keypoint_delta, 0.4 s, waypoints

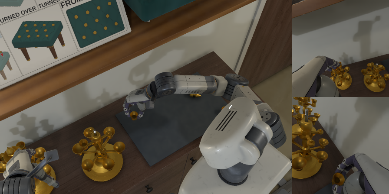R -38 1145 697, -8 97 -21, -93 1 37, 23, tips 15 27 125, 24 65 126, 6 64 125, -10 42 56, -22 41 51. L -268 830 335, 25 94 23, 68 0 -73, 96, tips 15 12 123, 21 -106 124, 4 -106 125, -13 -107 122, -28 -104 102. Base. Camera 1351, 1 83 56, 100 -1 0

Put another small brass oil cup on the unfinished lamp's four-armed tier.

R429456439481499506510499499t502513497i499492498m500495498r500500500l501499501 L499500500501500500501500500 B500500500
